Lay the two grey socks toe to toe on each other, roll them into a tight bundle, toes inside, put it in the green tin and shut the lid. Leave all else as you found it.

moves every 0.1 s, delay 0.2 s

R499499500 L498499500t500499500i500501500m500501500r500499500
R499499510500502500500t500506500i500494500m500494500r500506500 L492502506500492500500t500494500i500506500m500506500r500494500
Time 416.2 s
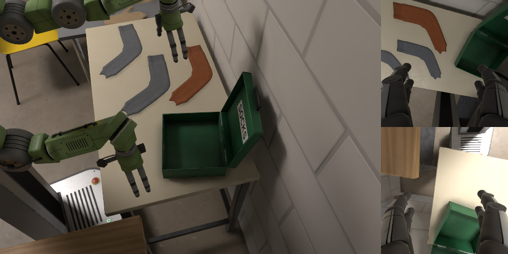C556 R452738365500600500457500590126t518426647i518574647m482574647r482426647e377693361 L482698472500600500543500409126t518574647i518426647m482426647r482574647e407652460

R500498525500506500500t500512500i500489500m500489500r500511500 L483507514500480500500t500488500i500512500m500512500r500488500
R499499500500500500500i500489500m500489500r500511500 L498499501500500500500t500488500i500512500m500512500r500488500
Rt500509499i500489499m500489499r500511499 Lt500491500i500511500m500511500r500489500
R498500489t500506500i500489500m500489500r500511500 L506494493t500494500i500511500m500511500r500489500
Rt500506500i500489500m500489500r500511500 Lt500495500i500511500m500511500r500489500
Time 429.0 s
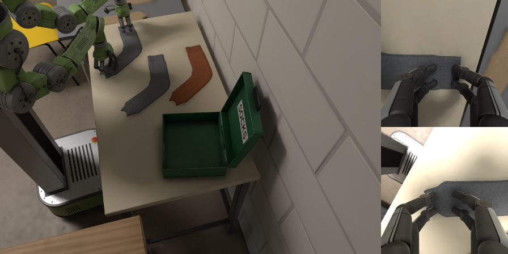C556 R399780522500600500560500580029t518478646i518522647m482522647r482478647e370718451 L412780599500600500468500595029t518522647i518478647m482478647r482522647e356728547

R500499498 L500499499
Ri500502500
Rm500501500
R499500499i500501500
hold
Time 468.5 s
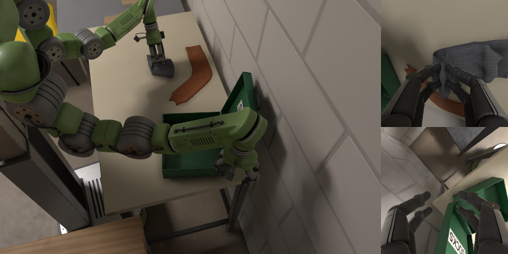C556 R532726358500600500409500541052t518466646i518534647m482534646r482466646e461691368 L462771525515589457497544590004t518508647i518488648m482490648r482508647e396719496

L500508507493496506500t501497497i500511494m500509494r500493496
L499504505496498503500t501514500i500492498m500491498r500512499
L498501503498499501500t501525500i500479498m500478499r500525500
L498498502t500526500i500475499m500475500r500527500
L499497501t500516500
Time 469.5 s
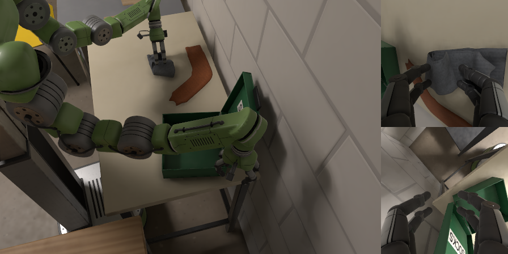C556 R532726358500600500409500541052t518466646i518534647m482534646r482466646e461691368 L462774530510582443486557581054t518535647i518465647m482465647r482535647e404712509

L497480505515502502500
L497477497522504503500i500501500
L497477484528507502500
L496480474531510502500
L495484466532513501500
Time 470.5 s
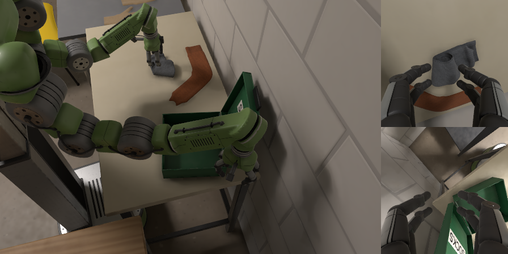C556 R532726358500600500409500541052t518466646i518534647m482534646r482466646e461691368 L459759518504598518510482598052t518534647i518466647m482465647r482534647e389718479

L498499494504503500500
hold
L499500501500500500500
hold
L500502500501500500500t500497500i500503500m500503500r500497500
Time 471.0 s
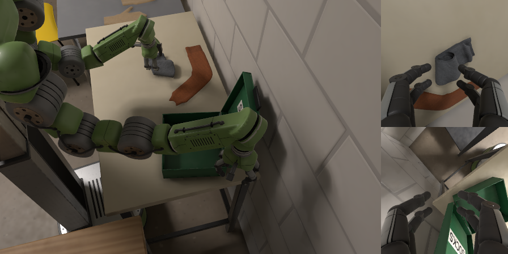C556 R532726358500600500409500541052t518466646i518534647m482534646r482466646e461691368 L458758513506595530516469594052t518534647i518466647m482465647r482534647e383720473

L504511500506500499500t500496499i500505499m500505499r500495499
L508521500511501498500t500498500i500502500m500503500r500498500
L509527500513501497500r500499500
L508527500513501497500
L506524501510501498500
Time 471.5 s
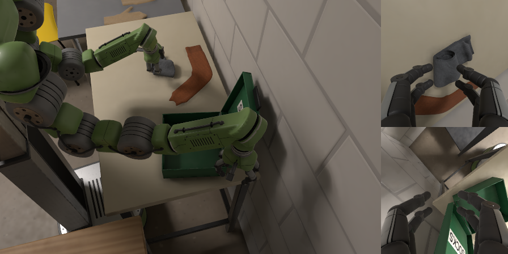C556 R532726358500600500409500541052t518466646i518534647m482534646r482466646e461691368 L461764514507591540517460590046t518531646i518469646m482469647r482531646e383723473

L503520501506501499500
L501517502
L499514502t500497500i500503500m500503500r500497500
L499510502501500499500t500495500i500505500m500506500r500495500
L499506502t500495500r500495500
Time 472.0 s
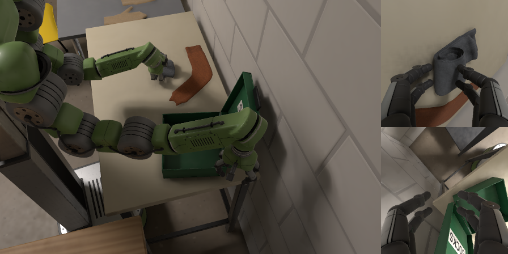C556 R532726358500600500409500541052t518466646i518534647m482534646r482466646e461691368 L464775514510586551516448584047t518532647i518468647m482469647r482532647e381728471

L499503502501500499500t500494500i500505500m500506500r500495500
L499502503501500500500t500494500i500505500m500506500r500495500
L499501502502500500500t500494500i500505500m500506500r500495500
L500501502t500494500i500505500m500506500r500495500
L500501502501500499500t500494500i500505500m500506500r500495500
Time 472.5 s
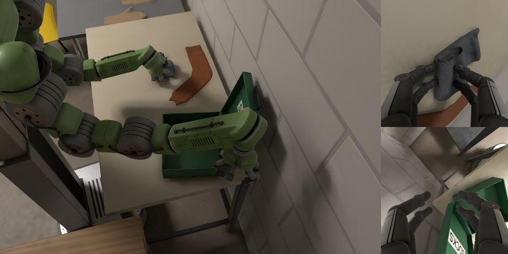C556 R532726358500600500409500541052t518466646i518534647m482534646r482466646e461691368 L464778515510585552516447583032t518523647i518475647m482477647r482525647e381729471

L500501503502500499500t500494500i500505500m500506500r500495500
L499501503t500494500i500505500m500506500r500495500
L499501503501500499500t500494500i500505500m500506500r500495500
L498498504500500498500t500494500i500505500m500506500r500495500
L497495504498499495500t500494499i500505500m500506499r500495500
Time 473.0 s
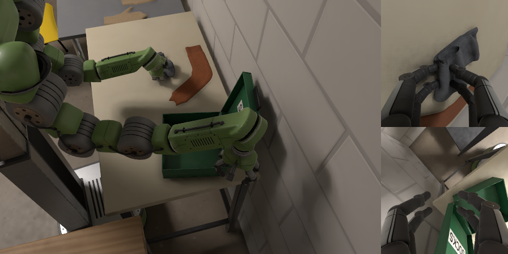C556 R532726358500600500409500541052t518466646i518534647m482534646r482466646e461691368 L464778516511583555516444581017t518515647i518482647m482485647r482518647e381730471

L497489506494497491500t500493499i500506500m500507499r500494500
L495484509491495486500t500493499i500506499m500507499r500494499
L494480512487494483500i500507499r500494499
L493479514484492482500i500508499m500506499r500493499
L493479519480490483500t500498499i500503499m500507499
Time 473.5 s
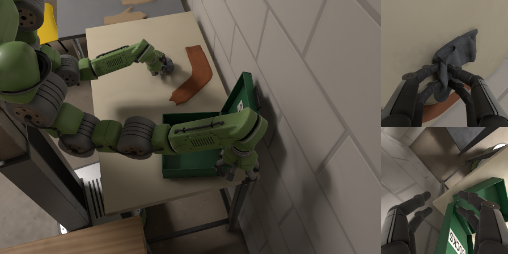C556 R532726358500600500409500541052t518466646i518534647m482534646r482466646e461691368 L463774519521585548504451587009t518509648i518484648m482491647r482513647e376730471

L492483522477490485500m500508499r500493499
L492488525475489487500t500495498i500507497m500506498r500494498
L492493527473489489500t500491496i500514495m500511494r500488495
L492499528472489492500t500487495i500519493m500516491r500483492
L491504527472489494500t500486494i500521491m500519490r500481491
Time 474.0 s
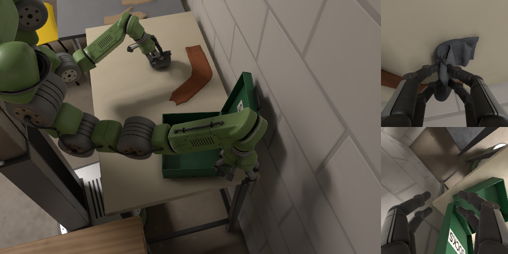C556 R532726358500600500409500541052t518466646i518534647m482534646r482466646e461691368 L460765529539590518478490597008t518509648i518485648m482491649r482513648e375729473

L492507523475490496500
L494508519478492498500m500518491
L495509516480493500500
L496511516479492503500
L496514516478492506500
